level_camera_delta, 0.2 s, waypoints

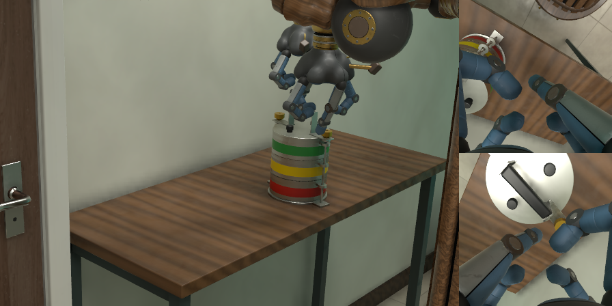R 196 464 1882, 0 100 0, -65 0 76, 14, tips 0 0 178, 35 0 132, 0 34 132, -34 0 132. L 222 478 1648, 0 100 -1, 55 -1 -83, 15, tips 0 0 179, 34 0 132, 0 -35 133, -35 0 132. Camera 711, 1 32 95, 100 -4 0

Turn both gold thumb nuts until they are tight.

R495498502500463500499i500501500m500501500r500500500 L510498507500504500499t500500499i500501500m501500500r500500500
